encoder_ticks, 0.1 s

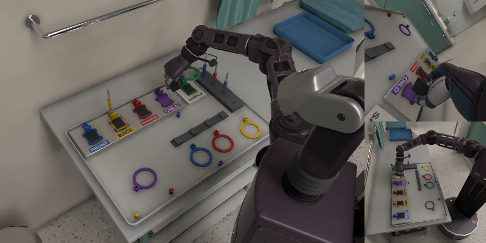R joints 72 78 -88 63 133 -61 -94, 461 -478 871, 16 -8 -98, 50 87 0, 20, tips 13 17 104, 12 62 105, 6 37 59, -8 34 53, -18 33 48. Torso joints 634. Base. Camera 160 342 1684, 19 -63 -76, -93 -37 7
2871,2931,1044,2765,3558,1359,976,20,13,17,104,12,62,105,6,37,59,-8,34,53,-18,33,48,634,0,0,2048

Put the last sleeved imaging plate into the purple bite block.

2817,2857,1053,2678,3586,1397,918,5,13,20,104,13,59,104,6,37,59,-8,34,53,-18,33,48,634,0,0,2048
